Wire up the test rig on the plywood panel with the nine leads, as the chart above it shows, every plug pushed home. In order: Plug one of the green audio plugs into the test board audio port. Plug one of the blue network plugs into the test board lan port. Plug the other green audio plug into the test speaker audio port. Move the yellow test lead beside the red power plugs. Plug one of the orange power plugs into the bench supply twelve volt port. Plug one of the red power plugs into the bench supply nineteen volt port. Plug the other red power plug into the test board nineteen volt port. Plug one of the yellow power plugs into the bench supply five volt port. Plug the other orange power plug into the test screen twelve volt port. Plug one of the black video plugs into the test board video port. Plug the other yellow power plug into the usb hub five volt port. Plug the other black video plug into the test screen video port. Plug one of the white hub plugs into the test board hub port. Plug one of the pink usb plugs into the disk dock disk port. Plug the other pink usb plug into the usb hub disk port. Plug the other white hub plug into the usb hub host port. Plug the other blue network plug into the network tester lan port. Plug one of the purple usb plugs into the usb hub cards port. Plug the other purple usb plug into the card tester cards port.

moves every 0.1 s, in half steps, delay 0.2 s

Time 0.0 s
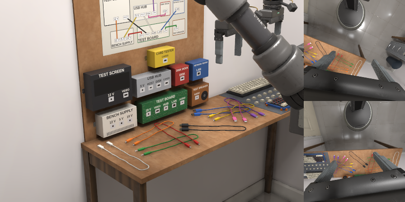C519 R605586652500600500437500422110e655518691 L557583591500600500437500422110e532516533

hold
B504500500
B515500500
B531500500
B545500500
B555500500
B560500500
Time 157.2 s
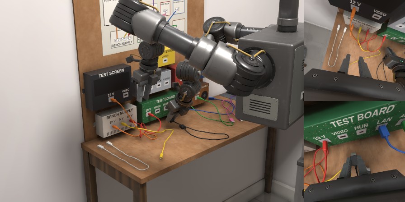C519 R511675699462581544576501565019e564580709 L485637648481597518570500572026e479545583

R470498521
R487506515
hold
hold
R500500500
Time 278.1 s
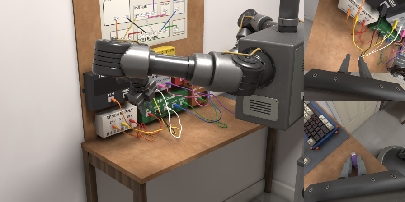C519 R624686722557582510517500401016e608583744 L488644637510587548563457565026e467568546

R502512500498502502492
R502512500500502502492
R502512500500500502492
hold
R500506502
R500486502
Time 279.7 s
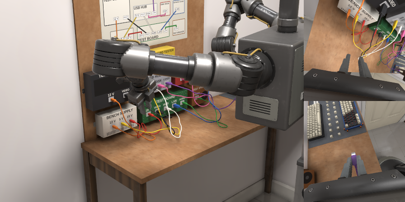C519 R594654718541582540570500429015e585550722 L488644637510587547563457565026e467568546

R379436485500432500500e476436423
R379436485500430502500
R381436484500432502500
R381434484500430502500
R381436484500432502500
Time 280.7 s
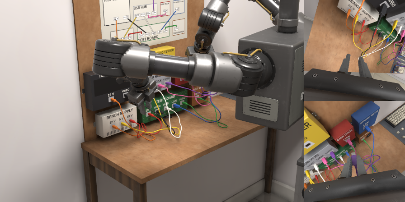C519 R535622709480582554593499537015e584525700 L488644637510587547563457565026e467568546

R405466507500454502500
R433488520500472502500
R462506523
R486510518
hold
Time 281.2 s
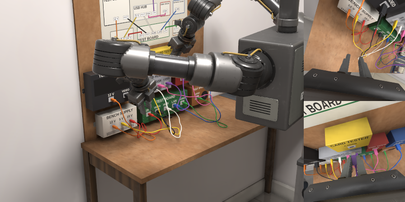C519 R514616711462581544576500565015e586527706 L488644637510587547563457565026e467568546

hold
hold
hold
R496502501
R493502506
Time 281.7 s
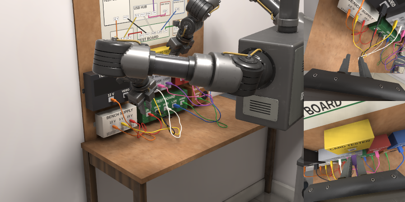C519 R514616712462581545576500565015e586528707 L488644637510587547563457565026e467568546

R492500508
R492500508
R492500508
R492500508
R492498510
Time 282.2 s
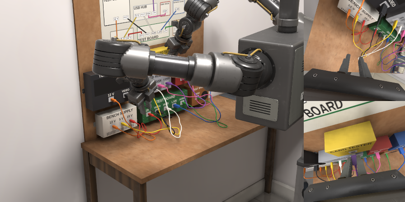C519 R513616713462581544576500565015e585529707 L488644637510587547563457565026e467568546

R491498512
R489498515
R488498517
R486498520
R483500522
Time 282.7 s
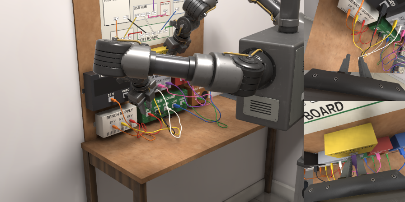C519 R512616714463582543576500565015e585530708 L489644637510587548563457565026e468568546

R483500522
R481498523
R478500528
R474500531
R493506506500500500500
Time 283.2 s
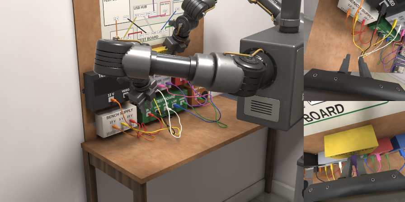C519 R511616715464583542576499565015e585531708 L489643637510587548563457565026e468568546

hold
hold
hold
hold
hold
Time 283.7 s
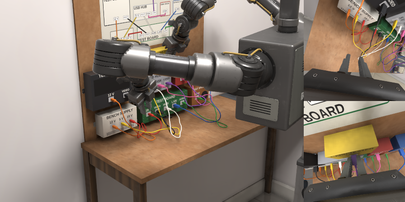C519 R511616715464583542576499565015e585531708 L488644637510587548563457565026e467568546

R497502503500500500500
hold
hold
hold
R500500500
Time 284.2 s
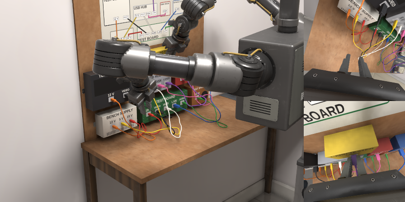C519 R511616715464583542576499565015e585530708 L488644637510587547563457565026e467568546

hold
hold
hold
R500500500500500500510
hold
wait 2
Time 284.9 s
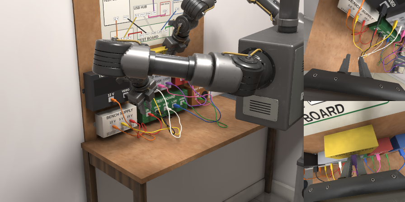C519 R511616715464583542576499565025e585530708 L488644637510587547563457565026e467568546

hold
R503488495
R509474488
R529464465495500497500
R552466441490500494500
R571478418485500489500
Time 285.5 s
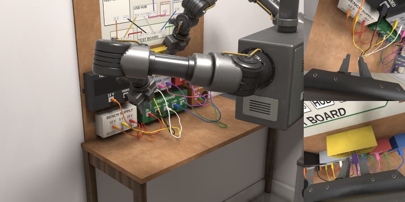C519 R513612712465584542576499565025e587527707 L488644638510587547563457565026e467568546

R581496407482500486515e526470488
R580518410480502484500e514482491
R569536418482500484500e503494495
R552538439487500487500
R534532459490500492500
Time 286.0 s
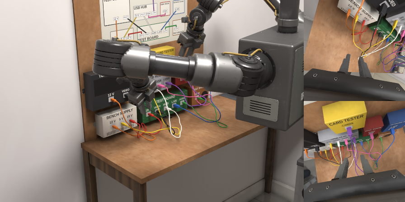C519 R531612692474592530576500565040e592522705 L488644637510587547563457565026e467568546

R518518481
hold
hold
hold
R500500498
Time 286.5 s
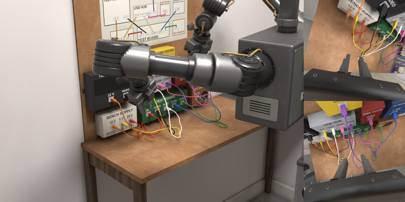C519 R535617687477594526576501565040e591523705 L488644637510587547563457565026e467568546

hold
hold
hold
hold
hold
hold
